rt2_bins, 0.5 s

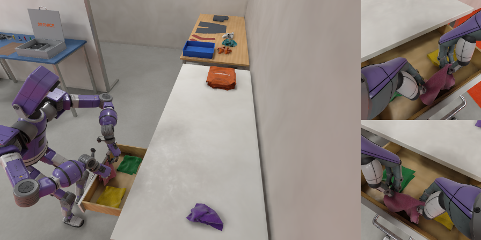R 450 -50 818, -45 27 -85, 90 12 -43, 0, tips 16 47 121, 20 59 126, 4 55 125, -12 50 121. L 450 40 819, -44 -28 -85, -90 16 41, 0, tips 18 -44 122, 22 -57 126, 5 -54 125, -12 -49 121. Base. Camera 1058 -739 1956, -13 74 -66, 98 19 2

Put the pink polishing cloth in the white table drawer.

0 131 128 119 127 129 128 255 128 128 128 128 128 128 128 128 128 128 128 128 131 128 119 127 130 128 255 128 128 128 128 128 128 128 128 128 128 128 128 128 128 128
